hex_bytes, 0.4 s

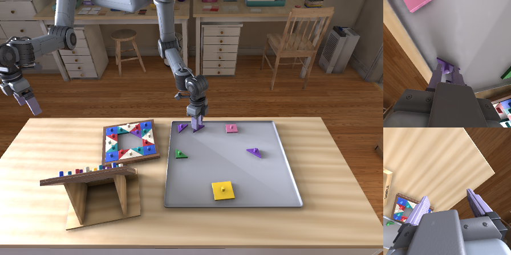R -622 578 734, 0 100 0, -81 0 59, 94. L 18 757 818, 0 100 0, -54 0 -84, 27. Camera 788, -1 69 72, 100 1 0

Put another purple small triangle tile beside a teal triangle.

8008008008008008000008007FD819800800800FFF
